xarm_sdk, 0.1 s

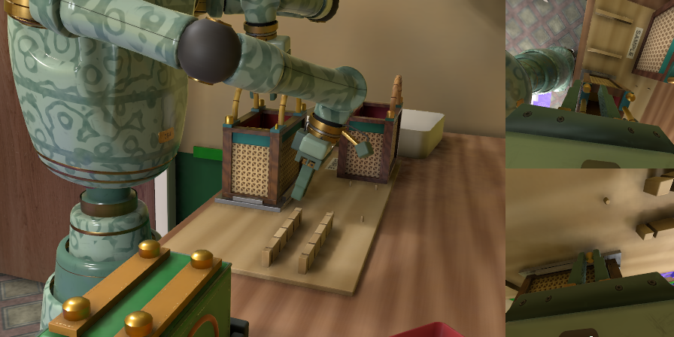R 451 -8 35, -30 -2 -95, 6 -100 0, 15. L 315 132 189, 0 20 -98, 100 6 1, 33. Base. Camera 753 -988 406, -36 88 -31, 92 39 3
right.set_servo_cartesian([451.3, -8.5, 35.1, 179.8, 17.7, 3.3])
right.set_gripper_position(114)
left.set_servo_cartesian([314.7, 131.9, 189.1, 179.5, -11.7, 93.5])
left.set_gripper_position(259)
base.move(0.0, 0.0, 0.0)

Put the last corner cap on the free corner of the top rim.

right.set_servo_cartesian([459.2, -9.2, 64.6, 180.0, 18.2, 2.9])
right.set_gripper_position(0)
left.set_servo_cartesian([330.2, 160.0, 204.8, 179.9, -8.6, 93.4])
base.move(0.0, 0.1, 0.0)
